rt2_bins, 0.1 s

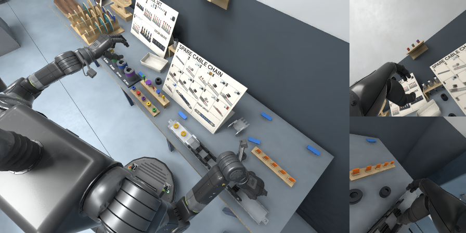R 257 -512 101, 2 -5 -100, 3 -100 5, 78, tips 15 1 126, 24 94 126, 6 94 125, -10 41 66, -21 39 60. L 468 200 330, 68 -19 -71, -68 18 -71, 41, tips 15 -19 124, 24 -75 125, 6 -74 125, -10 -40 66, -22 -39 59. Base. Camera 73 -308 817, 39 25 -88, 49 -87 -3

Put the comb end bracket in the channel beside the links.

0 136 125 131 127 130 149 45 128 132 128 128 128 128 128 128 128 128 128 128 128 128 128 128 128 128 128 128 128 146 128 128 128 128 128 128 128 128 128 128 128 128 128 128 128 128 128 128
